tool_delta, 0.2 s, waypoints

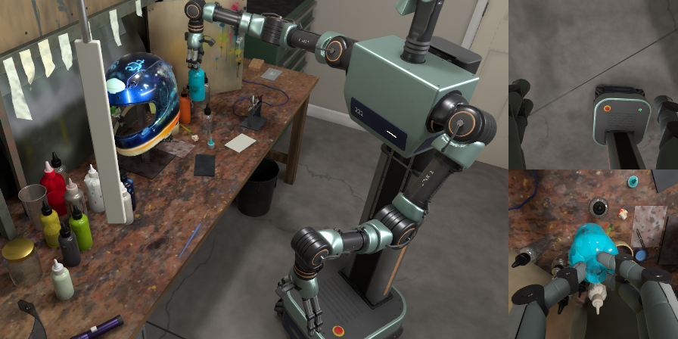R -176 801 1670, 1 100 1, -35 1 -94, 8, tips 0 -13 145, 12 12 147, -12 13 147. L 187 989 682, 0 100 0, -53 0 85, 126, tips 0 75 145, 12 -74 147, -12 -74 147. Camera 1845, 5 62 78, 100 -7 0

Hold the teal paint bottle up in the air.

R514540481506501493492t500520491i500485493m500484493 L500500500500500500500
